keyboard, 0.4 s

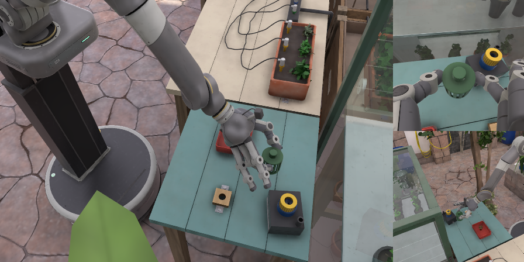R 176 802 507, 71 60 -36, -45 0 -89, 51, tips 0 -38 175, 30 103 174, 0 36 178, -30 101 174. Camera 947, -4 80 60, 100 5 0

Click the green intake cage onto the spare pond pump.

> d20 r37 s76 e4 x15 index 0 -1 1 ring 0 -3 2
